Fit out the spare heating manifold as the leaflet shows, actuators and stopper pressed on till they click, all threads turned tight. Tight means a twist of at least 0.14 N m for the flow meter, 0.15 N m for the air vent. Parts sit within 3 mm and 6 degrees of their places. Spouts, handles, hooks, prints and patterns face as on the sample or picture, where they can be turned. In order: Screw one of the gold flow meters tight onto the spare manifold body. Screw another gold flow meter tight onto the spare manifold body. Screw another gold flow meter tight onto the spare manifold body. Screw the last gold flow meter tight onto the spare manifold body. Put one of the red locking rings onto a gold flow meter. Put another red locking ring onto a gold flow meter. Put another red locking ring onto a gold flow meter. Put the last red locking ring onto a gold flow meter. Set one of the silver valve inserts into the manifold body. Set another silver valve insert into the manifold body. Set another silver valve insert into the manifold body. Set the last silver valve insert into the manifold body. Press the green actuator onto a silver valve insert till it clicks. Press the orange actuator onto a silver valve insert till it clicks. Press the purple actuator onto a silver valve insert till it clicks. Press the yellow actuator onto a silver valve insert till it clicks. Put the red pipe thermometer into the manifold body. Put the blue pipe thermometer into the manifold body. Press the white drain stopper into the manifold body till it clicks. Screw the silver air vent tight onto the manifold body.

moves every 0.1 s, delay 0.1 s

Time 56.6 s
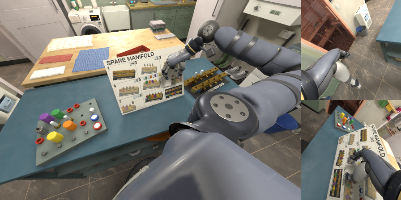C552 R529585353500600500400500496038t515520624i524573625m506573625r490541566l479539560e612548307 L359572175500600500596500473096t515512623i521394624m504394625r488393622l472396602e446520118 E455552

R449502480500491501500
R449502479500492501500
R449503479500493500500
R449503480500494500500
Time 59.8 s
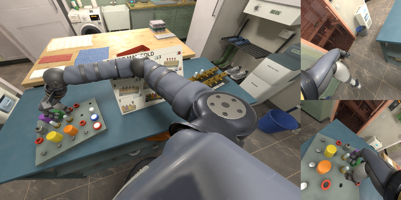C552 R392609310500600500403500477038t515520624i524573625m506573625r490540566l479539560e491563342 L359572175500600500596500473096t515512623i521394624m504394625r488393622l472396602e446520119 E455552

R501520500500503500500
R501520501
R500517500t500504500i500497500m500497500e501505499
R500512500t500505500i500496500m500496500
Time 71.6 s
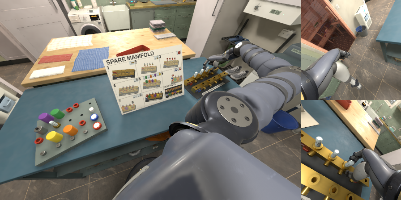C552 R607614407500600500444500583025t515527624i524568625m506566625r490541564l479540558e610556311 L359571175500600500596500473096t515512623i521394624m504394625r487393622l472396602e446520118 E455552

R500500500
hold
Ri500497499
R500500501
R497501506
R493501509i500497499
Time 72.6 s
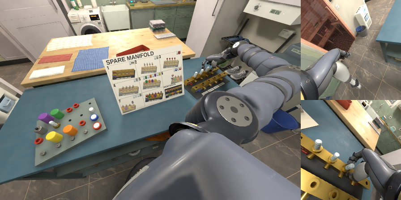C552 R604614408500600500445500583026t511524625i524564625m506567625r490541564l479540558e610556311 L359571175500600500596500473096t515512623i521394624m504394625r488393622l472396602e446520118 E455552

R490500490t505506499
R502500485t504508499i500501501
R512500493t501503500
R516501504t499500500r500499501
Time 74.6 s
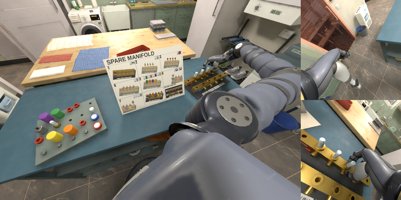C552 R607614406500600500444500583027t515527624i524570626m506567625r490540565l478539559e611556310 L359571175500600500596500473096t515512623i521394624m504394625r488393622l472396602e446520118 E455552

R487500504
R488499492i500499500m500501500
R485499490t503503500i500501500
R482500495t505504500 L500500499
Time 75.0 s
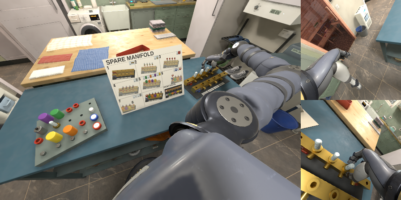C552 R604615408500600500445500583027t511524624i523566625m506566625r490540565l478539559e610556311 L358571175500600500596500473096t515512623i521394624m504394625r488393622l472396602e445520118 E455552

R491500496t506506500
R503499495t505506500i500497501m500497501r500500501l501500501
R510499498t501504499m500496500 L500500500
R510499501t499501499i500496500m500495500
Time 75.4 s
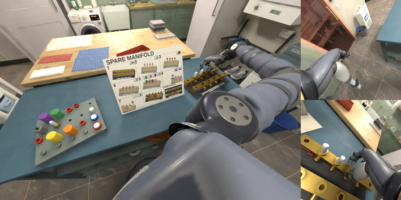C552 R601615405500600500444500583028t515524625i524567625m506567625r490540565l478539559e611555309 L359571175500600500596500473096t515512623i521394624m504394625r488393622l472396602e446520118 E455552

R506500501500502500500i500494500m500499500 L500500501
R503500501500506500500i500494500
R502500500500517500500t499505499i500498499m500496498e505496490
R502500499500527500500t500515497i499495498m500492497r500500498l500501498
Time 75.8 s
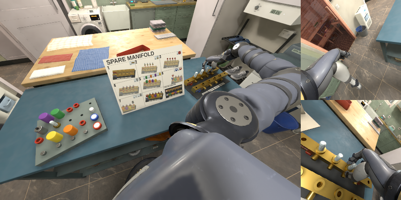C552 R604614405500600500448500585024t516525624i524561626m506565626r490540566l479539560e611555308 L358571175500600500596500473096t515512623i521394624m504394625r487393622l472396602e446520118 E455552

R502500499500532500500t502524493i498490496m499488495r500500497l500500497 L501499499
R502500500500532500500t504525492i497488495m499486494r500500497l501500497
R502500500500527500500r500500497l501500497
R502500500500521500500t505523492r500500497
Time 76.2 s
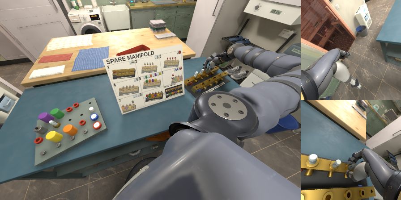C552 R604614405500600500482500598020t514528624i524561625m506565626r490540564l479539557e613547304 L359571175500600500596500473096t515512623i521394624m504394625r488393622l472396602e446520119 E455552

R503500500500516499500r500500497l500500498
R503500499500512499500t506523492r500500497l500500498
R503500499500507500500
Rt509523492m499485494r500501497l500501498
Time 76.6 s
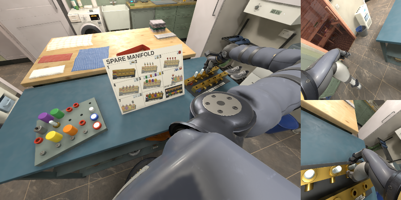C552 R603614405500600500510500599020t512528624i524561625m506565626r490540560l479539554e612541305 L359571175500600500596500473096t515512623i521394624m504394625r488393622l472396602e446520118 E455552

hold
hold
R504500499500506500500t510523492r500501499l500501499
R504500499500510500500t508518495i498492498m500488496
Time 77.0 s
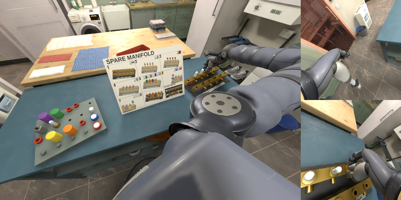C552 R603614405500600500514500599020t512528624i524560625m506565626r490541557l479540552e612541305 L359571175500600500596500473096t515512623i521394624m504394625r487393622l472396602e446520118 E455552

R504499499500508499500t503506499i499497499m500496499
Rt501499500i500501500m500501500r500499500l500499501
R504500499t501498500i500502500m499502500
Rt501497500i500503500m499503500
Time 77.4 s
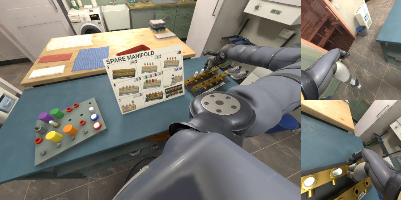C552 R603614405500600501522499598022t511527624i524562625m507566626r490541557l478541552e612540306 L359571175500600500596500473096t515512623i521394624m504394625r488393622l472396602e446520118 E455552

Rt501496500i500503500m500504500
Rt502494500i500509499m500506499r500499502l500500503
Ri499510499r500501505l501500503
Rt502498500i499507500r500500505
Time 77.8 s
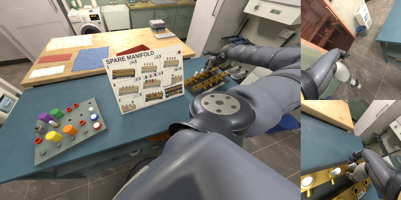C552 R604614405500600501523499597032t512522624i524568625m506571626r490540557l478540553e612540306 L359571175500600500596500473096t515512623i521394624m504394625r487393622l472396602e446520118 E455552

R499500500i500502501l500500502 L500500499
R498500501500499500500r500500502l500500502
R499499500500495500500t501500501i500499500r500500502
R500499500500492500500l500500502
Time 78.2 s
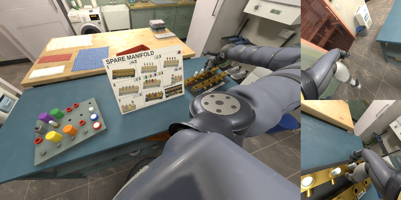C552 R604614405500600500523499597039t514520624i524574626m506574625r490540562l478540556e612540306 L359571175500600500596500473096t515512623i521394624m504394625r487393622l472396602e446520118 E455552

R501499500500494500500r500500502 L500500501
Rr500500502
Rl501499502
hold
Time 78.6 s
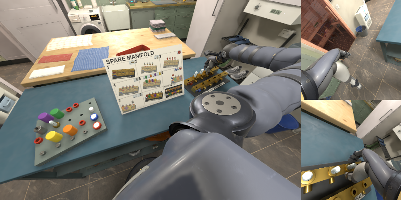C552 R604613405500600500515499599039t515520625i524573625m506574625r490540565l478540558e612541305 L358571175500600500596500473096t515512623i521394624m504394625r487393622l472396602e446520118 E455552

R500500499500498500500
R500500499500487500500
R500500500499475500500
R501500500499469500500
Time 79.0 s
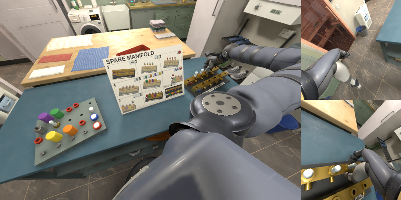C552 R604614405500600500507500600039t515520625i524573625m506574625r491540566l479539560e612541305 L359571175500600500596500473096t515512623i521394624m504394625r487393622l472396602e446520118 E455552

R500500500500467500500
R500500500501465500500
R499498501501468500500
R500492501500481500500
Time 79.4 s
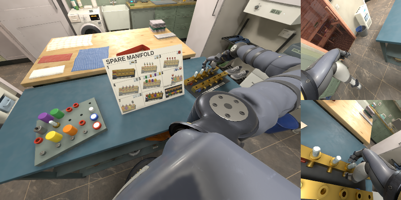C552 R604614405500600500460500592039t515520625i524573625m506574625r491540566l479539560e612551306 L358571175500600500596500473096t515512623i521394624m504394625r487393622l472396602e445520118 E455552

R499484499500493500500
R498473497
R494465493500498500500
R483463484500495500500e506494486 L500500499
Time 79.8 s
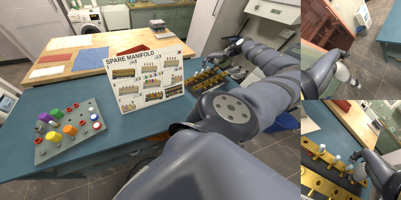C552 R604609405500600500445500583039t515520625i524573625m506574625r491540566l479539560e612552308 L358571175500600500596500473096t515512623i521394624m504394625r488393622l472396602e446520118 E455552

R472467476500492500500e508496479
R466473469499489500500
R462479465499486500500
R461484463500484500500
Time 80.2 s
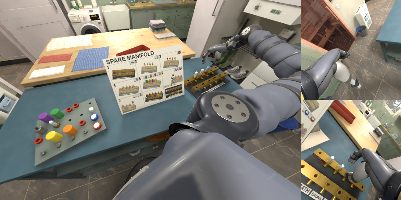C552 R595594397500600501437499578039t515520625i524573625m506574625r491540566l479539560e615550300 L359571175500600500596500473096t515512623i521394624m504394625r488393622l472396602e446520118 E455552

R462487464500482500500
R464489466499481501500
R465491468499481501500
R465493470499480501500
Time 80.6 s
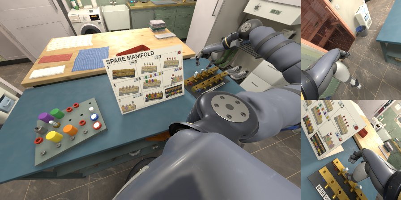C552 R577586380501600501418500558039t515520625i524573625m506574625r491540566l479539560e617549293 L359571175500600500596500473096t515512623i521394624m504394625r487393622l472396602e446520119 E455552

R464495471499480500500
R461496473500480500500
R457496474500481501500
R452498476499482501500
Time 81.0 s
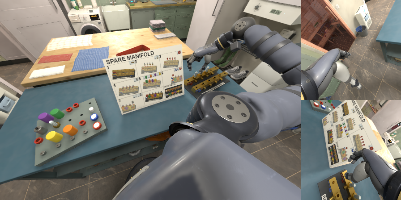C552 R561584367501600501405501531039t515520625i524573625m506574625r491540566l479539560e617550292 L359571175500600500596500473096t515512623i521394624m504394625r487393622l472396602e446520119 E455552

R450500477499483500500e494503522
R448501479499485500500
R448501479500487501500
R448502479500488501500
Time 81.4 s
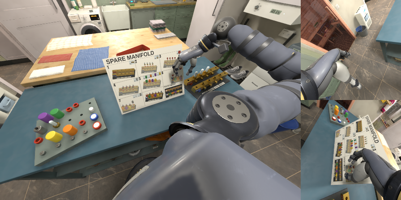C552 R543583358501600500400501509039t515520625i524573625m506574625r491540566l479539560e614550301 L359571175500600500596500473096t515512623i521394624m504394625r487393622l472396602e446520119 E455552

R449503479500488501500
R449503479499489501500
R448503480499489500500
R448503480500490500500
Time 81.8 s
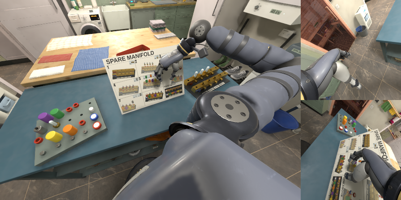C552 R517584348500600500401500488039t515520625i524574625m506574625r491540566l479539560e608549315 L359571175500600500596500473096t515512623i521394624m504394625r488393622l472396602e446520119 E455552

R448503479500491501500
R449503479500492501500
R448503479500493501500
R448504480500494500500
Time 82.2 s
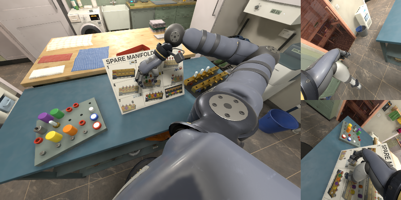C552 R497585340500600500403500476039t515520625i524574625m506574625r491540566l479539560e594550334 L359571175500600500596500473096t515512623i521394624m504394625r488393622l472396602e446520118 E455552

R448505481500496500500e450503535
R448505481e448501530
R449505482500501501500e447499525
R450506483500506501500
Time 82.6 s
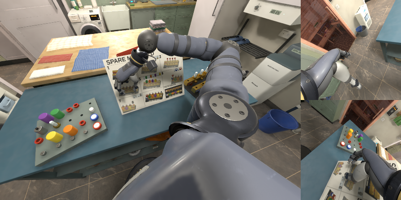C552 R472588330501600500405501468039t515520625i524574625m506574625r491540566l479539560e571552349 L358571175500600500596500473096t515512623i521394624m504394625r488393622l472396602e446520118 E455552

R453505485501510501500
R459505487501512501500
R462506489500512501500
R457507488500509500500
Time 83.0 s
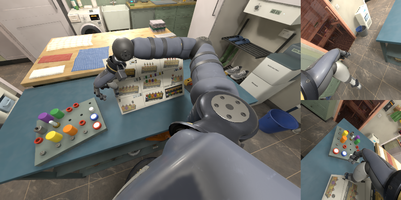C552 R452590323500600500402500480039t515520625i524574625m506574625r491540566l479539560e550552356 L359571175500600500596500473096t515512623i521394624m504394625r488393622l472396602e446520118 E455552

R451508486500505500500
R447508485500503501500e444501497
R447508484500502501500e445499493
R448508484501502501500e446501489
